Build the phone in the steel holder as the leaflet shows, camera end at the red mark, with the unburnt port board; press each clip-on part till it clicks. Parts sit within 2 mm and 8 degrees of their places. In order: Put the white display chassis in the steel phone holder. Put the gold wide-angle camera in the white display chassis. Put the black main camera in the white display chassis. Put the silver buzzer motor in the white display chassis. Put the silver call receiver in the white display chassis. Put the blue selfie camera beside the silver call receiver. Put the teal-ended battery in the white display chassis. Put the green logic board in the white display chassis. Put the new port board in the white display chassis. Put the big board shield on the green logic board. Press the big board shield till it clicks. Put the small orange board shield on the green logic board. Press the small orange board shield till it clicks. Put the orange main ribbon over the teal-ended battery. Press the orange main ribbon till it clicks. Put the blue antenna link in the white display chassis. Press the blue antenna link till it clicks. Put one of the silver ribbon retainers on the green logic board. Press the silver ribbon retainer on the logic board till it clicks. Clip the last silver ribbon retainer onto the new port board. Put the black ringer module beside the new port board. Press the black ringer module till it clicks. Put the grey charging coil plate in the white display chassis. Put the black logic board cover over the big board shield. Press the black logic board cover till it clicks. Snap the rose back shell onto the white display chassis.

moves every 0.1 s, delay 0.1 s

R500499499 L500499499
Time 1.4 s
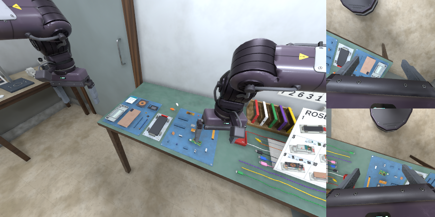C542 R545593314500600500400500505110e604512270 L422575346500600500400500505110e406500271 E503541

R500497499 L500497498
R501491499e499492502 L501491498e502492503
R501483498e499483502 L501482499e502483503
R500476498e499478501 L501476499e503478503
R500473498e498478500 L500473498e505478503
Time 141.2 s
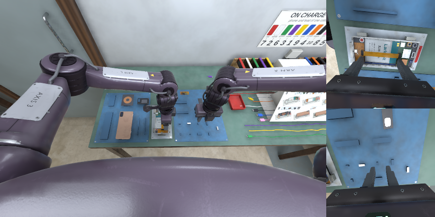C561 R551649318500600500600500501027e608542291 L505657320500600500499500600086e438559310 E500560

L498495499
L497491500500502500492
L491489504500509500500
L482491509500517500500
L471493516500524500500
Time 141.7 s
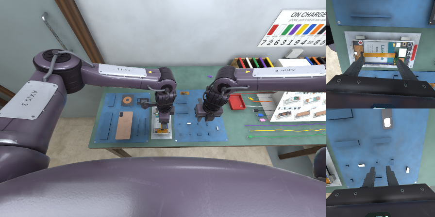C561 R551649317500600500600500501027e608542290 L502653321500600500509500600086e435556309 E500560

R498500499 L464494522500528500500e478482498
R492501499 L460495524500530500500e478481497
R485502499 L459496524500531500500e477485495
R474505499e480504517 L459498524500531500500e480487494
R467508499e473504522 L459499525500530500500e483488495
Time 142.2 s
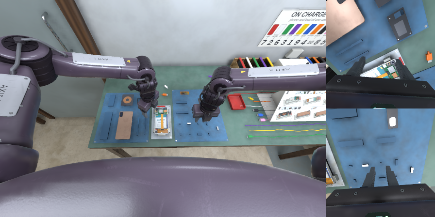C561 R547649317500600500600500501027e606542292 L482650334500600500560500580078e423547308 E500560

R471509499 L459500525500530500500e486488496
R480508498 L459501524500530500500e489489496
R491505498 L460502524501531500500
R498503499 L461502524501530500500
L465503522500527500500
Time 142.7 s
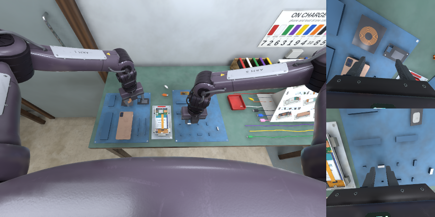C561 R536654317501600500600499501027e596545299 L460652348500600500594500534078e415541304 E500560

R501500499 L469503519500524500500e496506499
L478503512501517500500e496510498
L487504506501510500500e498508500
L494502503e501507501
L499502500e502507501
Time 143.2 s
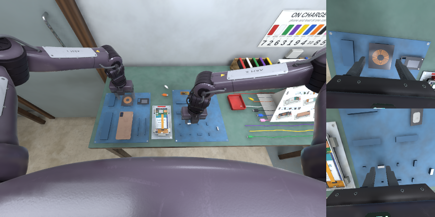C561 R536655317500600500600500501027e596545299 L448654356501600500600499503078e412542303 E500560

Le502506502
R500499499500499500500
R500498500 L500498500500500500500
hold
hold
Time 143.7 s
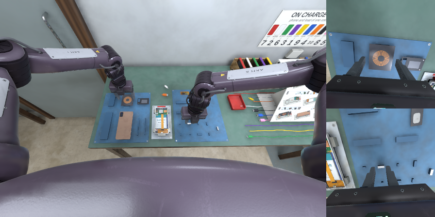C561 R536654317500600500600500502027e596545299 L447654356500600500600500502078e412544303 E500560

hold
hold
L501499498
L502499498
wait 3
R501503499
R501506500
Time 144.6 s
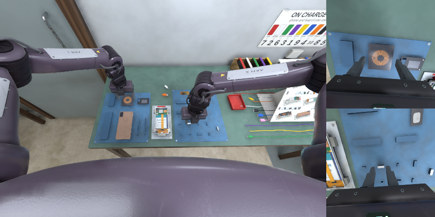C561 R536654317500600500600500502027e596545299 L448654356500600500600500502078e412544303 E500560

R501507500 L500499499
R501506499
R500506498
R500504499
R500502499
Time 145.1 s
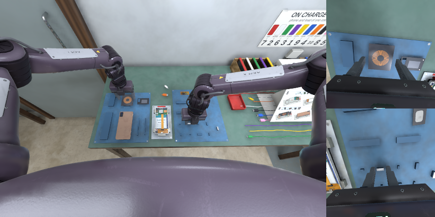C561 R537658317500600500600500502027e596548300 L448654356500600500600500502078e412544303 E500560

hold
hold
R500499499501500500483
hold
hold
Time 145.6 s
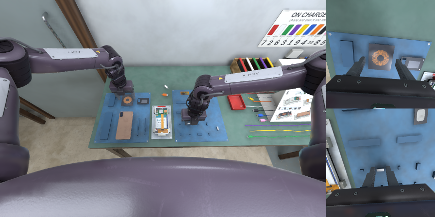C561 R537659317500600500600500502027e596548300 L448654356500600500600500502078e412544303 E500560

hold
hold
hold
hold
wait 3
R500495499
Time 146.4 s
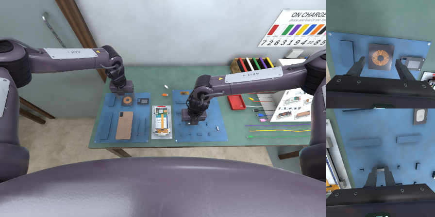C561 R537659317500600501600500502019e596548300 L448654356500600500600500502078e412544303 E500560

R498490500
R490486503
R480485506
R467489511499500500500
R457493516
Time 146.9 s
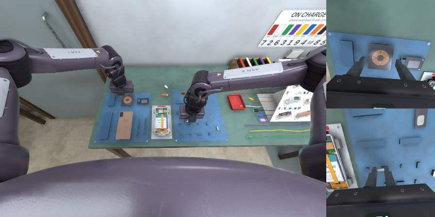C561 R532654319500600501600500502019e593546301 L447654356500600500600500502078e412544303 E500560

R453497517500501500500e455504517
R453499516e453505514
R457501514e456506510
R464502512e462506506
R475502509
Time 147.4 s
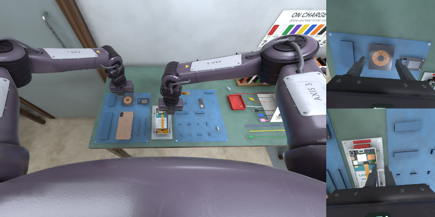C561 R508652328501600500600499501019e570548309 L448655356500600500600500502078e413544303 E500560

R486502505
R495502502
R500502500
hold
R501500499
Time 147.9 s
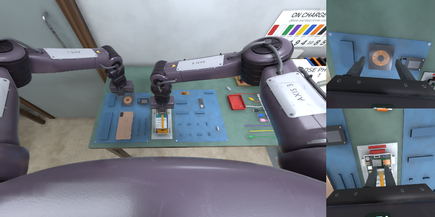C561 R500654331500600500600500501019e562550310 L448654356500600500600500502078e412544303 E500560

hold
hold
R500502499
R500505500
R500505500
R501503499
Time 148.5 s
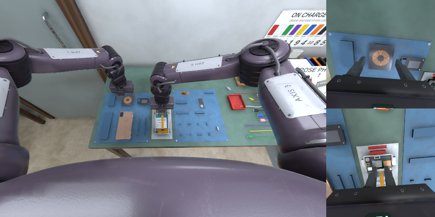C561 R500656331500600500600500501019e561551310 L448655356500600500600500502078e412544303 E500560

hold
hold
R501500499500500500510
R501500499500500500505
hold
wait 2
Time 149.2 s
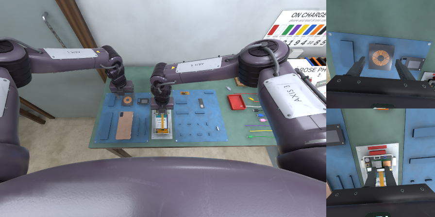C561 R500656331500600500600500501027e561551310 L448655356500600500600500502078e412544303 E500560

R500500499
hold
hold
R501497499
R501495499500500500477
R501495501
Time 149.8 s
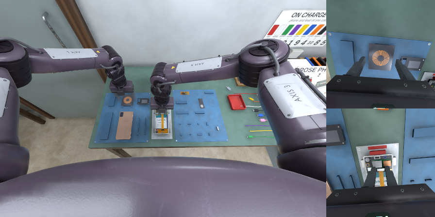C561 R500656331500600500600500501024e561551310 L448655356500600500600500502078e412544303 E500560

R501496503
R501498503
R500501502
R500502501
R501502500
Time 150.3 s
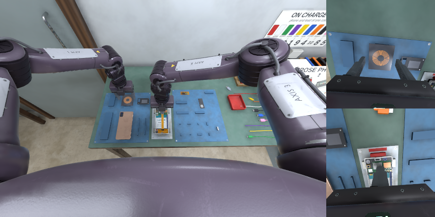C561 R500655333500600500600500501000e561550310 L448654356500600500600500502078e412544303 E500560

R501503499
R501504499
R501504499
R501505499
hold
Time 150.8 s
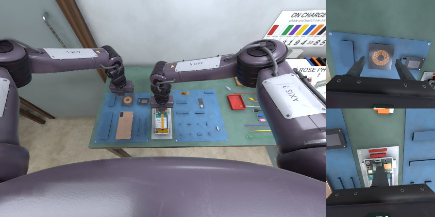C561 R500656334500600500600500501000e560551310 L448654356500600500600500502078e412544303 E500560

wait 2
R501502498
R501499498
R501495498
R503491498501502500527
R512490496501510501500
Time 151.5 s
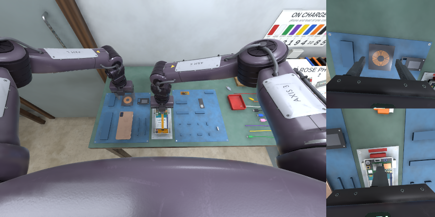C561 R500656333500600500600500501000e561551310 L448655356500600500600500502078e413544303 E500560

R523491492500518501500
R536493488500524500500
R546494485500528500500
R551496483500530500500e549498486
R552497483500531500500
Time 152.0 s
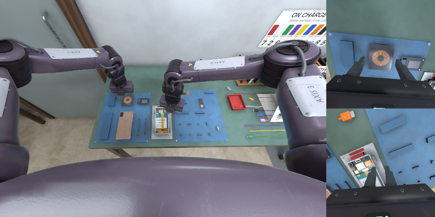C561 R515651328500600501594500466027e578550307 L448654356500600500600500502078e412544303 E500560

R551498483499530500500
R551499483499530500500
R551500483500530500500
R551502482500530500500
R551503483500530500500e536498465
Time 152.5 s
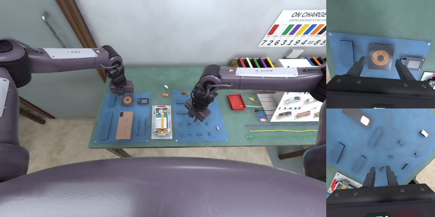C561 R543650320500600501559501420027e605550293 L448654356500600500600500502078e412544303 E500560

R550503484500530500500
R545504485499527500500
R538505486499523500500
R527504491500516499500
R516503494500510499500
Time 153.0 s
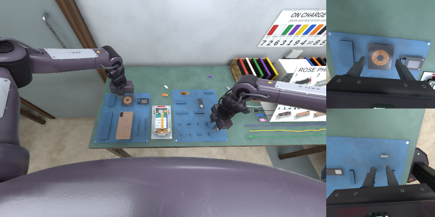C561 R566653312499600500514500401027e622550273 L447655356500600500600500502078e412544303 E500560

R507502497
R501502499
R499501499
R499500499500500500500
hold
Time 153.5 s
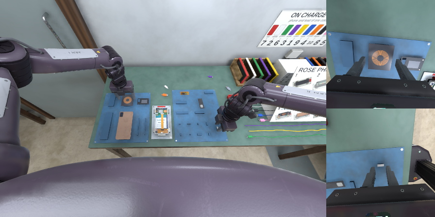C561 R573655310500600500501500400027e624550269 L447655356500600500600500502078e412544303 E500560

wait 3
R499499499
hold
hold
R499502499
R499506499
R499507499
R500506499
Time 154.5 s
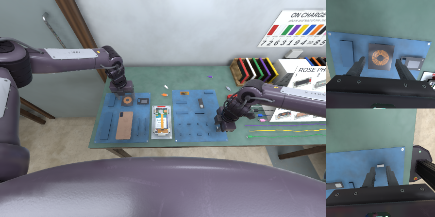C561 R572657310500600500501500400027e623551270 L447655356500600500600500502078e412544303 E500560

R500505499
R499504499
hold
hold
R500499499500499500483
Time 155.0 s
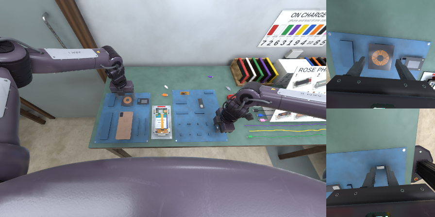C561 R572659310500600500501500400027e623552271 L447655356500600500600500502078e412544303 E500560

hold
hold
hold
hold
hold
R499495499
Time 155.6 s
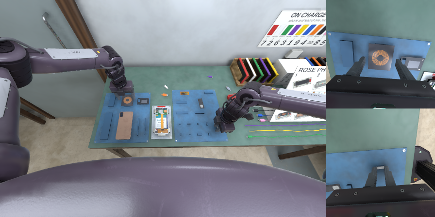C561 R572659310500600500502500400019e623552270 L447655356500600500600500502078e412544303 E500560

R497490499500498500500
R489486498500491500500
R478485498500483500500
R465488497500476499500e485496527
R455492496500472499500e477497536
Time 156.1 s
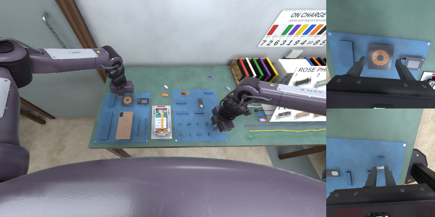C561 R565653310500600500520500402019e622551273 L447655356500600500600500502078e412544304 E500560

R450494497500470500500
R448496496500469500500
R449497495500470500500
R449498496500470500500
R450499496500470500500e457502531
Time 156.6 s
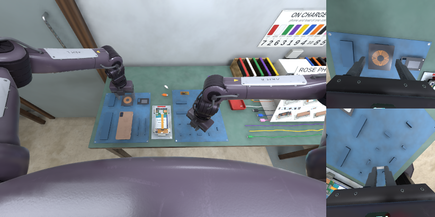C561 R541651308500600500567500425019e606551292 L448655356500600500600500502078e412544303 E500560

R450500496500470501500e454500527
R449501496500470501500
R450503496500471500500
R455504496500473500500
R462503497501477501500
